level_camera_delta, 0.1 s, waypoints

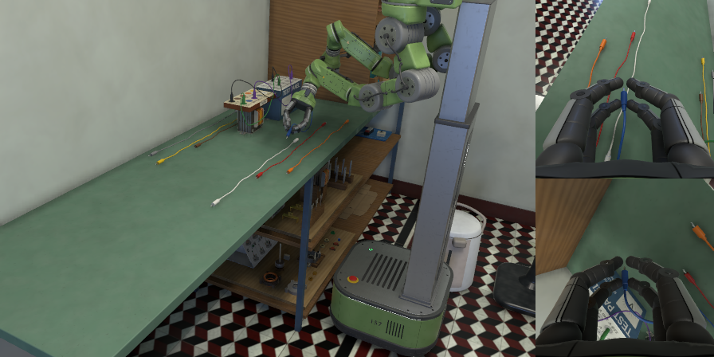R 281 566 2160, -2 88 47, 31 45 -83, 3, tips 18 -9 147, 18 10 147, -18 11 147, -18 -11 147. L 106 638 1725, -39 68 -61, -92 -33 22, 4, tips 18 10 147, 18 -10 147, -18 -12 147, -18 11 147. Base. Camera 742, 1 44 90, 100 -3 0

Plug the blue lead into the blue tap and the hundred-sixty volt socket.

R424451494493504533499t500500500i500500500m500477488r500525487 L485458525549485511501t500500500i500500500m500518492r500486493 B500501500
